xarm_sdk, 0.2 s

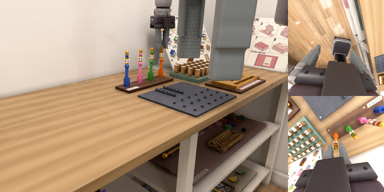R 330 -624 145, -1 0 -100, 96 28 -1, 22. L 470 197 254, 0 0 -100, 0 -100 0, 94. Base. Camera 576 457 303, -15 -93 -33, -99 15 3
right.set_servo_cartesian([330.1, -624.1, 144.6, -179.2, -0.3, 106.0])
right.set_gripper_position(198)
left.set_servo_cartesian([469.8, 197.2, 254.2, -179.9, 0.1, 0.0])
left.set_gripper_position(850)
base.move(0.0, 0.0, 0.0)

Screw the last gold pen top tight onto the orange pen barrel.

right.set_servo_cartesian([329.9, -623.6, 145.1, -179.3, -0.4, 107.2])
left.set_servo_cartesian([469.7, 197.5, 254.2, -180.0, 0.1, 0.0])
base.move(0.0, 0.1, 0.0)
